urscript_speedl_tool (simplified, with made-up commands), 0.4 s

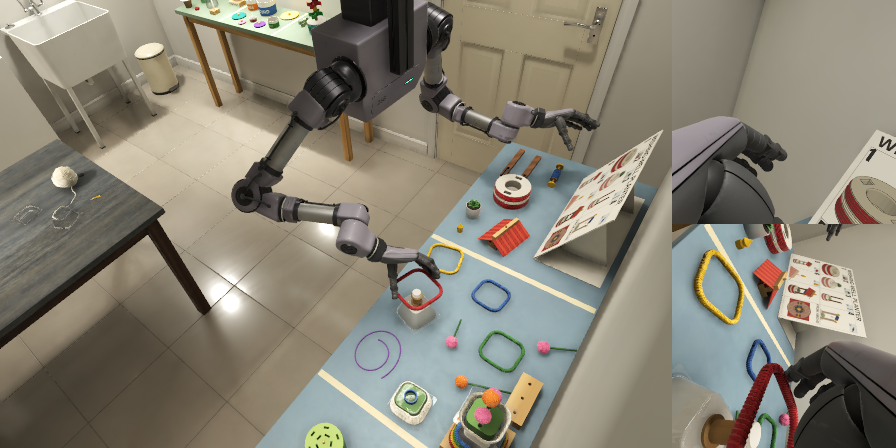R 85 1015 701, 35 76 -56, 88 -5 48, 96, tips 15 -18 121, 26 109 123, 5 103 126, -16 101 122, -39 98 105. L 672 959 1183, 59 51 -62, -79 22 -57, 96, tips 15 12 123, 26 -105 124, 5 -106 125, -16 -106 122, -40 -102 103. Base. Camera 1151, -9 73 68, 99 13 0

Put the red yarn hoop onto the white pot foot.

right: speedl(in_tool([0.022, -0.002, 0.021, 0.00, 0.00, 0.00]), a=5)
right: rq_move(6)
right: set_thumb([0.000, 0.000, 0.000])
right: set_index([0.000, 0.000, 0.000])
right: set_middle([0.000, 0.000, 0.000])
right: set_ring([0.000, 0.000, 0.000])
right: set_little([0.000, 0.000, 0.000])
left: speedl(in_tool([0.000, 0.000, 0.000, 0.00, 0.00, 0.00]), a=5)
left: rq_move(0)
left: set_thumb([0.000, 0.000, 0.000])
left: set_index([0.000, 0.000, 0.000])
left: set_middle([0.000, 0.000, 0.000])
left: set_ring([0.000, 0.000, 0.000])
left: set_little([0.000, 0.000, 0.000])
set_base([0.000, 0.000, 0.000])
